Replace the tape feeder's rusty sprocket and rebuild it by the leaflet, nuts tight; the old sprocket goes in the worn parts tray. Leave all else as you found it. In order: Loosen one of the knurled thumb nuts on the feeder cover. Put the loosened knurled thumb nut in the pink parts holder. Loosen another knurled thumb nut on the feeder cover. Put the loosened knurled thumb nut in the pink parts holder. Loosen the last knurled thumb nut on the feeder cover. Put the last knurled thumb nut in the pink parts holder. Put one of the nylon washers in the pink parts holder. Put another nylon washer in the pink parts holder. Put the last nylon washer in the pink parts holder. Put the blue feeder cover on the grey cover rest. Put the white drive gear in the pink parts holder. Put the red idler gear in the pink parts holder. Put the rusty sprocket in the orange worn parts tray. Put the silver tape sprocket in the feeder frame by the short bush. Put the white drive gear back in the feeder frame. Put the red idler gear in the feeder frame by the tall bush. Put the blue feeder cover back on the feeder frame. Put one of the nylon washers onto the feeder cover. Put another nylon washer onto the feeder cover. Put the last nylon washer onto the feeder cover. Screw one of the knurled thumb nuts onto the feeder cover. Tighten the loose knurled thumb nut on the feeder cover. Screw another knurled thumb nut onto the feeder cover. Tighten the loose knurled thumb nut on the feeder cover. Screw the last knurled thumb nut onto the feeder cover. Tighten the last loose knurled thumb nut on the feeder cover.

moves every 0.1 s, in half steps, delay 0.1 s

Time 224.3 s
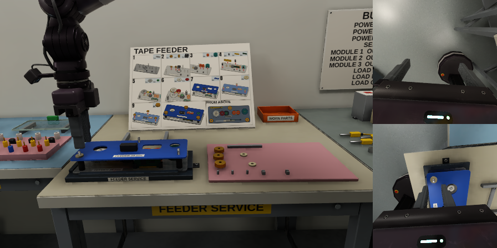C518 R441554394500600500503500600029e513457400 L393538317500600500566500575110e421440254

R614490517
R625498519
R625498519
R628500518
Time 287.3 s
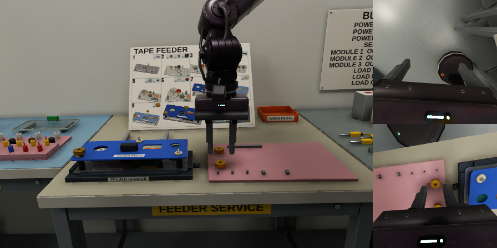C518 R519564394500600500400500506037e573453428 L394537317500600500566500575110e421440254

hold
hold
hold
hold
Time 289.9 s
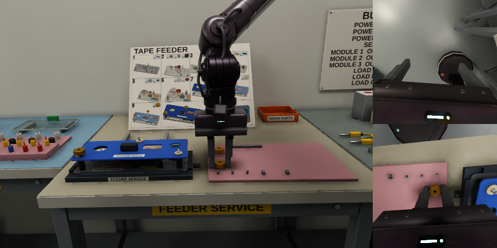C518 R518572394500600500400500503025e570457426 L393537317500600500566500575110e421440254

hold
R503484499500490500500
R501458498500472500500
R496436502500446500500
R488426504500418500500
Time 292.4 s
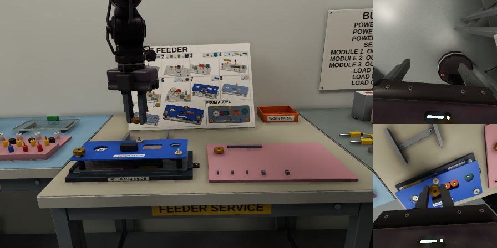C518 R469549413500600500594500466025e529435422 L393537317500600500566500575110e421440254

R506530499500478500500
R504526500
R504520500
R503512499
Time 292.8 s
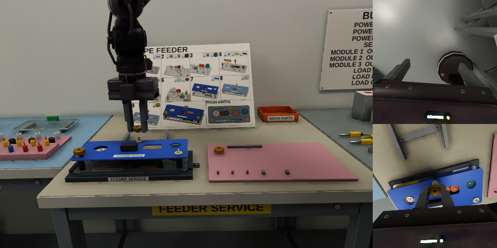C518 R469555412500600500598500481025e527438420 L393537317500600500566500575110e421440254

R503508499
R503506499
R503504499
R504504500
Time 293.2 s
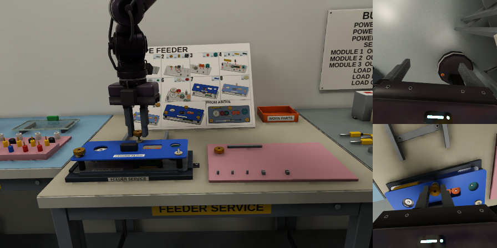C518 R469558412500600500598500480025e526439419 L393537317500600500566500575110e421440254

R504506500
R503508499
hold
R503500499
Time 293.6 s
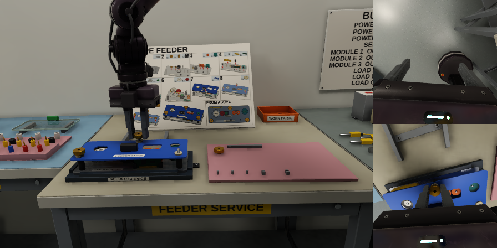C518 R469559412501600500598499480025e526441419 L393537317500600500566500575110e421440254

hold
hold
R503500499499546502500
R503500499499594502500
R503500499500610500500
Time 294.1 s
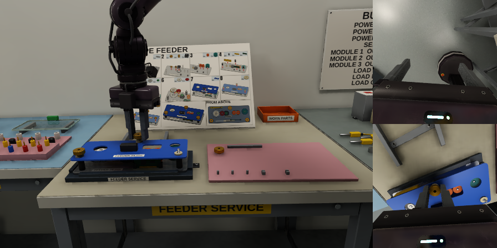C518 R469559412500600500591500458025e527442419 L393538317500600500566500575110e421440254

R503500499502610501500
R503500499501610503500
R503500499499610502500
R503500499500608500500
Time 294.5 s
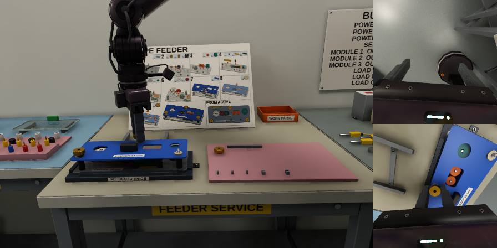C518 R469559412500600500529500404025e531448420 L393537317500600500566500575110e421440254

R503500499500610500500
R503500499500610500500
R503500499500610500500
R503500499502610501500e505524491
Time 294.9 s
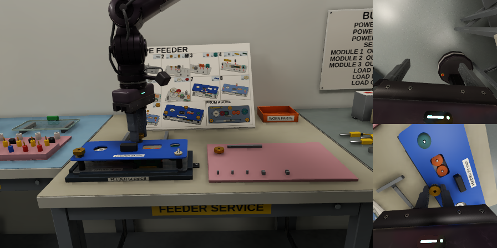C518 R469559412500600500449500414025e534455419 L393537317500600500566500575110e421440254

R503500499502608501500
R503500499500610500500
R503500499500610500500
R503500499500608500500
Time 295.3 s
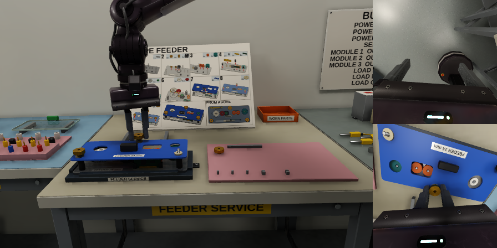C518 R469559412500600500402500480025e537460418 L393537317500600500566500575110e421440254

R503500499500610500500
R503500499500610500500
R503500499500610500500
R503500499500610500500e500516488
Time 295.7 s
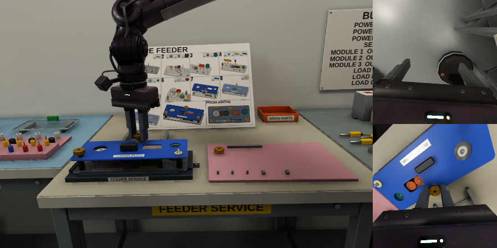C518 R469559412500600500419500559025e539466416 L393537317500600500566500575110e421440254

R503500499499610502500
R503500499500608500500
R503500499500608500500
R503500499500610500500
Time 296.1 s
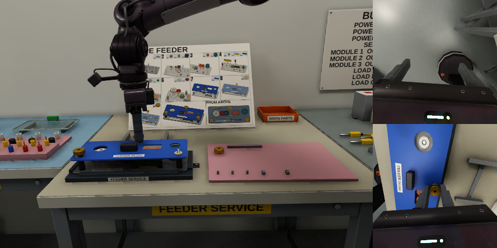C518 R469559412500600500489500599025e541470413 L393537317500600500566500575110e421440254

R503500499500610500500
R503500499502610501500
R503500499502602501500
R503500499500564500500
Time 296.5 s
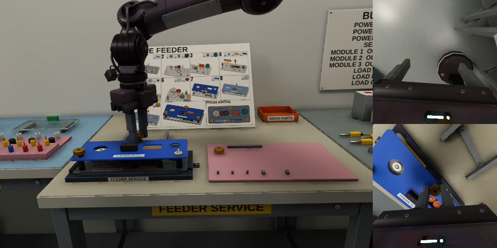C518 R469559412500600500566500575025e542475410 L393537317500600500566500575110e421440254

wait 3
R503500499500500500510
R503500499500500500507
hold
hold
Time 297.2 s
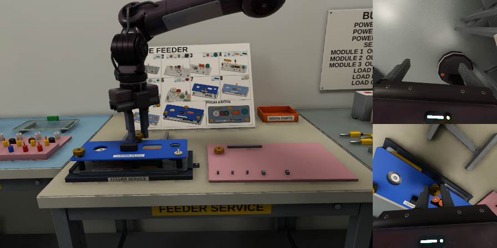C518 R469559412500600500579500561025e542476409 L393537317500600500566500575110e421440254

hold
hold
R504498500500476500500
R504498500500434500500
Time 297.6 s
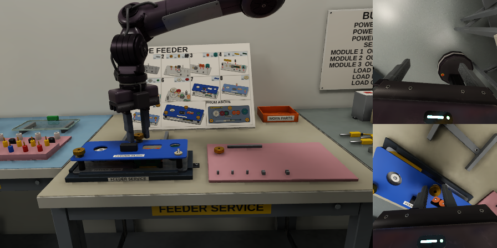C518 R469560412500600500577500563032e542476409 L393538317500600500566500575110e421440254

R502498501499406502500
R502498501499398502500
R504498500500396500500e488474516
R504496500502396501500
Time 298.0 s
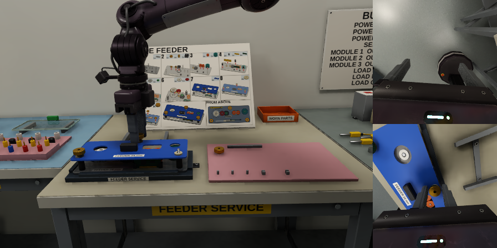C518 R469560412500600500529500596032e542473411 L393537317500600500566500575110e421440254

R503496499502396501500
R503498499500396500500
R503498499500396500500
R502498501500396500500
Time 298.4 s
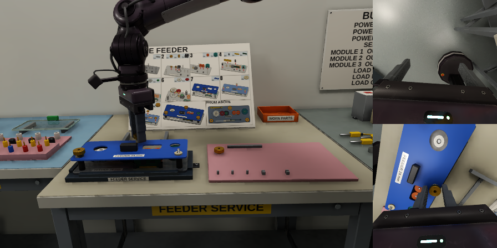C518 R469560412500600500443500582032e540468415 L393537317500600500566500575110e421440254

R503498499500396500500
R503498499500396500500
R504498500500396500500
R504498500500396500500
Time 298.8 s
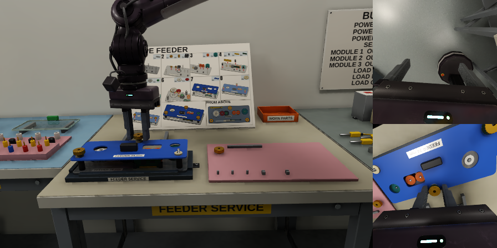C518 R469560412500600500401500517032e539464417 L393537317500600500566500575110e421440254

R503498499500396500500
R503498499500396500500e481472505
R503498499500396500500
R503498499500396500500
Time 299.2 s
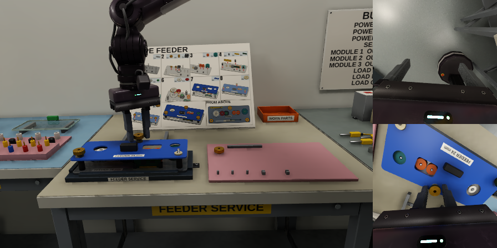C518 R469560412500600500419500442032e536459418 L393537317500600500566500575110e421440254

R503498499500396500500
R504498500500396500500
R503498499499396502500
R503498499500396500500
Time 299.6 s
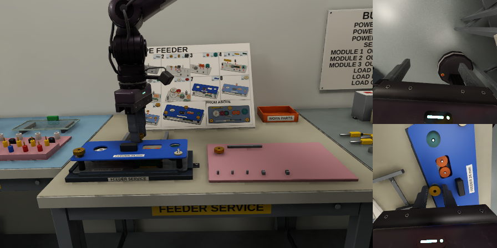C518 R469559412500600500485501401032e533453419 L393537317500600500566500575110e421440254

R504498500500396500500
R503498499500398500500
R503498499500396500500
R503498499500396500500
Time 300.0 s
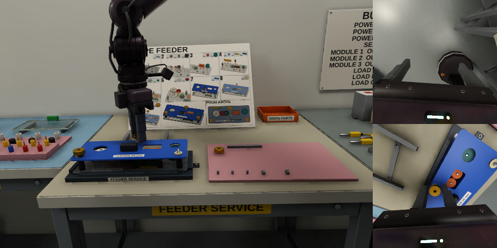C518 R469559412500600500559500419032e530447420 L393537317500600500566500575110e421440254

R504498500500420500500
R504498500500462500500
hold
hold
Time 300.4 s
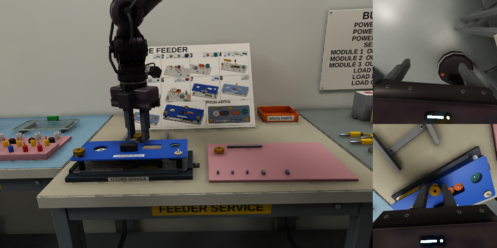C518 R469559412500600500589500455032e528443419 L393537317500600500566500575110e421440254

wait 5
R504498500500500500468
hold
hold
hold
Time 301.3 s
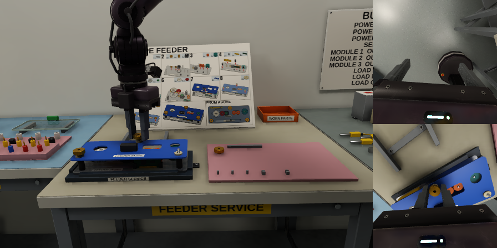C518 R469559412500600500589500455025e528443419 L393537317500600500566500575110e421440254

hold
hold
R503498499500524500500
R503500499499568502500
R503500499499600502500
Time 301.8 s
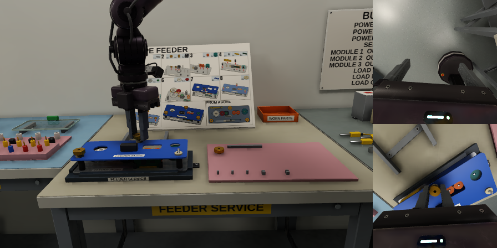C518 R469559412500600500582500442024e528444420 L393537317500600500566500575110e421440254

R503500499500608500500
R503500499500608500500e508524495
R502500501499610502500
R502500501500610500500
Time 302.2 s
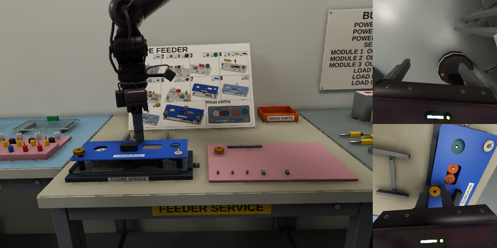C518 R469559412500600500514500401024e532449420 L393537317500600500566500575110e421440254

R502500501500610500500
R502500501502608501500
R502500501502608501500
R502500501501610503500
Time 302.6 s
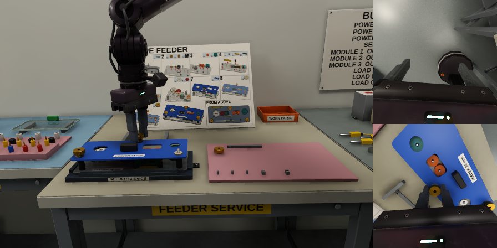C518 R469559412500600500436500423024e535455419 L393537317500600500566500575110e421440254

R503500502500610500500
R503500502500610500500
R503500502500610500500
R504500500500608500500
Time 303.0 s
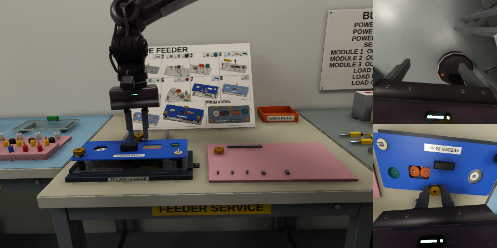C518 R469559412500600500400500495024e538461418 L393537317500600500566500575110e421440254

R504500500502608501500
R504500500500608500500
R504500500500610500500e499516490
R504500500500610500500
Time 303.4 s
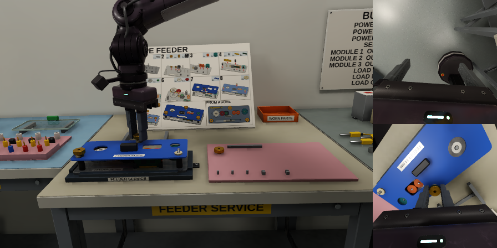C518 R469559412500600500422500563024e540467415 L393537317500600500566500575110e421440254

R504500500500608500500
R504500500500608500500
R506500499500610500500
R506500499500610500500
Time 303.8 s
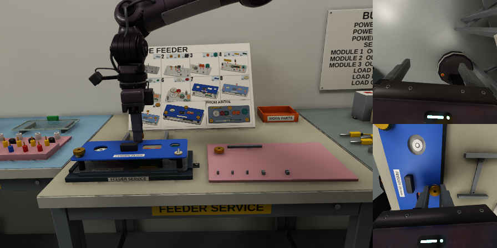C518 R469559412500600500504500600024e541471413 L393537317500600500566500575110e421440254

R506500499500608500500
R506500499500608500500
R504500498500610500500
R504500498500584500500
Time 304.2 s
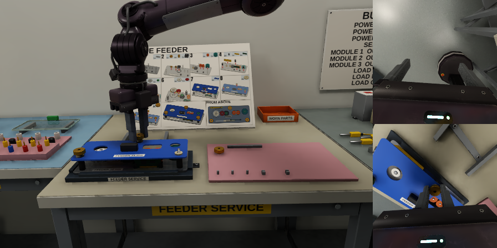C518 R469559413500600500577500564024e542476410 L393537317500600500566500575110e421440254

R504500498500540500500
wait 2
R504500498500500500510
R504500498500500500508
hold
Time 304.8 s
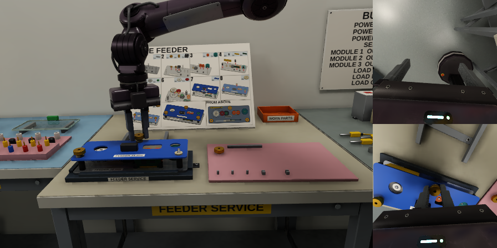C518 R469559413500600500592500540024e543478408 L393537317500600500566500575110e421440254

hold
hold
hold
hold
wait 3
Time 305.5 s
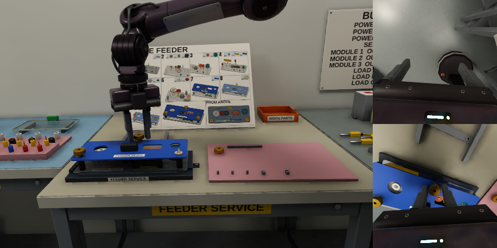C518 R469560412500600500592500540032e543478408 L393537317500600500566500575110e421440254

R502498501499492502500
R502498501499454502500
R503498499500412500500
R503498499500394500500
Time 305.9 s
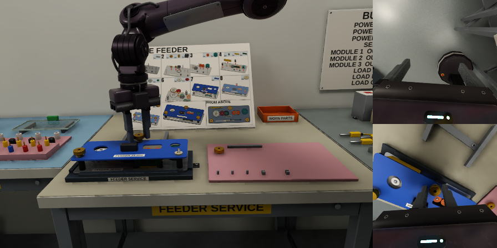C518 R469560412500600500579500561032e543477408 L393537317500600500566500575110e421440254

R504498500500392500500e488472519
R503496502502392501500
R502496501500390500500
R503498499500390500500
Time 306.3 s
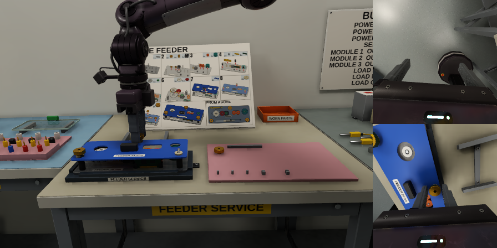C518 R469560412500600500509500600032e542472412 L393537317500600500566500575110e421440254

R503498499500392500500
R504498500500392500500
R504498500500392500500
R503500499500392500500
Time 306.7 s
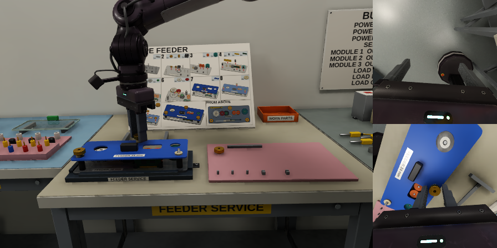C518 R469560412500600500433500574032e540468415 L393537317500600500566500575110e421440254

R503498499500392500500
R503498499500390500500
R503498499499390502500
R503498499499392502500
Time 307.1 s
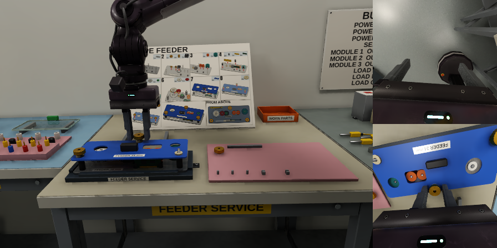C518 R469560412500600500401500511032e538463417 L393537317500600500566500575110e421440254

R504498500500392500500e481470505
R504498500500392500500
R503498499500392500500
R504500498500390500500
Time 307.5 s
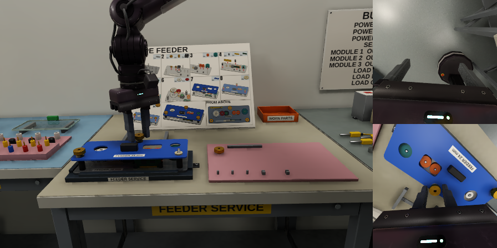C518 R469560412500600500432500427032e536457419 L393537317500600500566500575110e421440254

R503498499500390500500
R502498501500392500500
R503498499500392500500
R504498500500392500500
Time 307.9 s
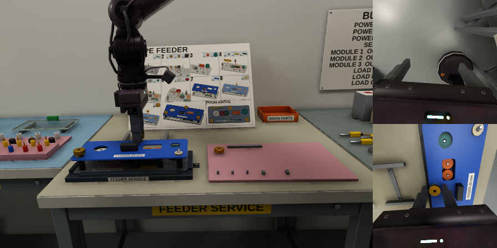C518 R469560412500600500508500400032e532451419 L393537317500600500566500575110e421440254

R503498499499392502500
R503498499499392502500
R504498500500398500500
R503498499500438500500
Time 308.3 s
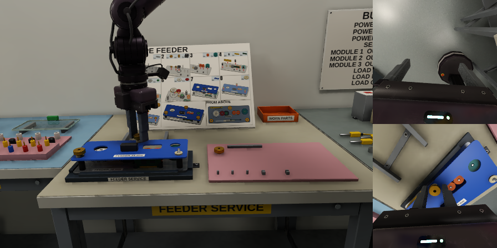C518 R469560412500600500578500438032e529445420 L393537317500600500566500575110e421440254

R503498499500478500500
hold
hold
R503498499500502500468
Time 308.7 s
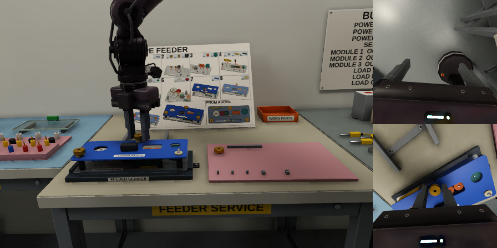C518 R469559412500600500589500454032e528443419 L393537317500600500566500575110e421440254

hold
hold
R504500500
hold
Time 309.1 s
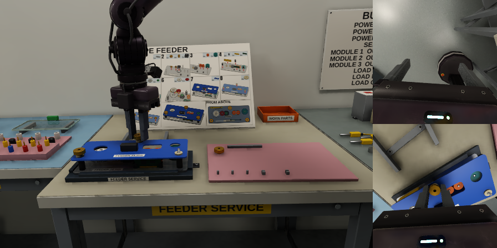C518 R469559412500600500588500453025e528443419 L393537317500600500566500575110e421440254

hold
R504500500500508500500
R504500500500546500500
R504500500500586500500
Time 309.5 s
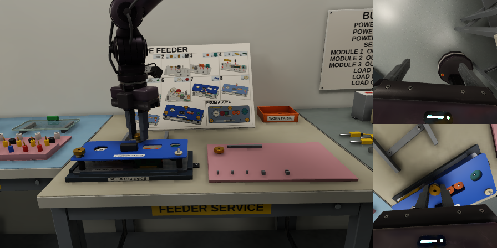C518 R469559412500600500587500451025e528443419 L393537317500600500566500575110e421440254

R504500500500606500500
R504500500500610500500
R504500500500608500500
R504500500500608500500
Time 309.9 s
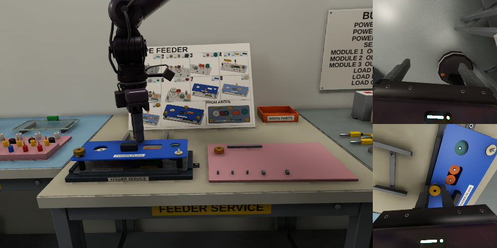C518 R469559412500600500522500402025e531449420 L393537317500600500566500575110e421440254

R504500500502610501500
R504500500502610501500e506522494
R504500500500608500500
R504500498500608500500
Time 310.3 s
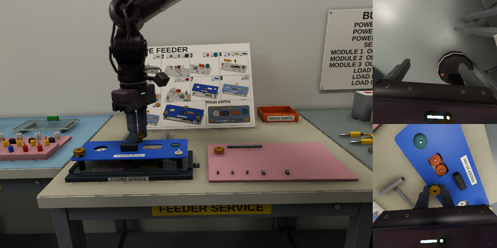C518 R469559413500600500443500418025e535455419 L393537317500600500566500575110e421440254

R504500498500610500500
R504500498500610500500
R503500499500608500500
R503500499500608500500
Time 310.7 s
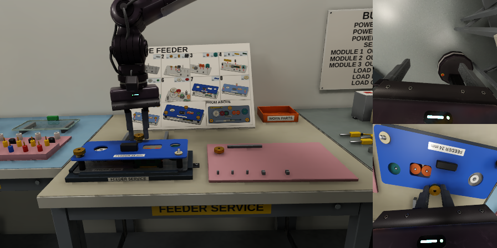C518 R469560413500600500401500487025e537460418 L393537317500600500566500575110e421440254

R503500499500610500500
R503500499500610500500
R503500499500608500500
R503500499499608502500
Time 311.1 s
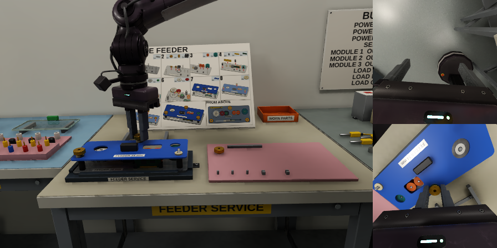C518 R469560413500600500423500564025e539466416 L393537317500600500566500575110e421440254

R503500499499608502500
R503500499500610500500
R503500499500610500500e497516486
R503500499500610500500
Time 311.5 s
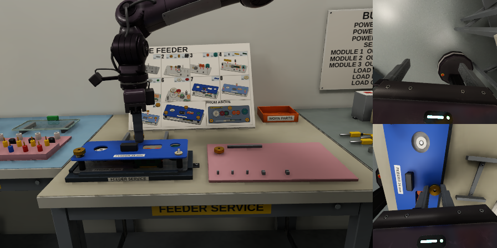C518 R469560412500600500495500600025e541471413 L393537317500600500566500575110e421440254

R502500501500608500500
R502500501500608500500
R502500501502610501500
R502500501502602501500
